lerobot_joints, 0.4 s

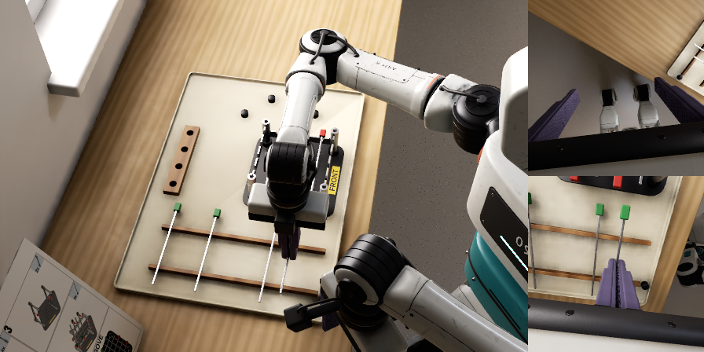R joints 78 65 -69 120 -89 101 2, 385 -286 61, 0 0 -100, -79 61 0, 3. L joints 128 11 -100 76 -53 97 -116, 441 24 263, 0 0 -100, 0 -100 0, 128. Torso joints 262. Camera 704 362 1260, -24 -55 -80, -90 44 -4
{"right_j1.pos": 78.0, "right_j2.pos": 64.9, "right_j3.pos": -69.1, "right_j4.pos": 120.1, "right_j5.pos": -89.4, "right_j6.pos": 100.9, "right_j7.pos": 2.0, "right_grip.pos": 2, "left_j1.pos": 128.0, "left_j2.pos": 11.2, "left_j3.pos": -100.3, "left_j4.pos": 75.9, "left_j5.pos": -53.4, "left_j6.pos": 97.1, "left_j7.pos": -116.4, "left_grip.pos": 100, "t1.pos": 261.5}

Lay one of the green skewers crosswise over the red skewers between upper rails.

{"right_j1.pos": 80.5, "right_j2.pos": 64.0, "right_j3.pos": -67.4, "right_j4.pos": 119.2, "right_j5.pos": -86.5, "right_j6.pos": 104.4, "right_j7.pos": 2.5, "right_grip.pos": 0, "left_j1.pos": 128.0, "left_j2.pos": 11.2, "left_j3.pos": -100.3, "left_j4.pos": 75.9, "left_j5.pos": -53.4, "left_j6.pos": 97.1, "left_j7.pos": -116.4, "left_grip.pos": 100, "t1.pos": 261.5}
